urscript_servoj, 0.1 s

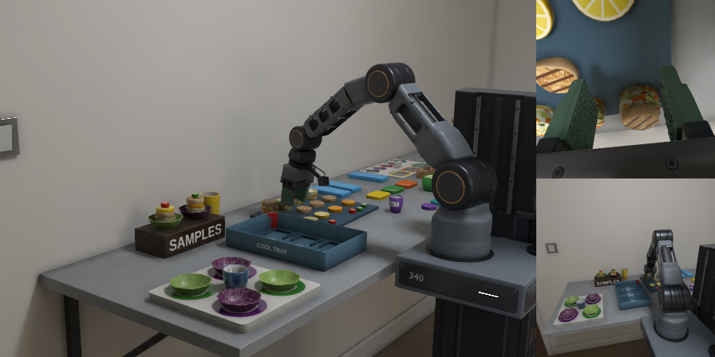R joints 100 40 88 3 41 -12, -27 -547 71, 0 -20 -98, 100 0 0, 54. Torso joints 511. Base. Camera 1623 631 609, -77 -59 -23, -61 79 1
servoj([1.7402, 0.6966, 1.5323, 0.0540, 0.7134, -0.2050])
rq_move(108)
set_torso([0.511])
set_base([0.000, 0.000, 0.0000])

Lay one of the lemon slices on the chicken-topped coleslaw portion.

servoj([1.7636, 0.5808, 1.7650, 0.0695, 0.6033, -0.2443])
set_base([0.000, 0.000, -0.0002])
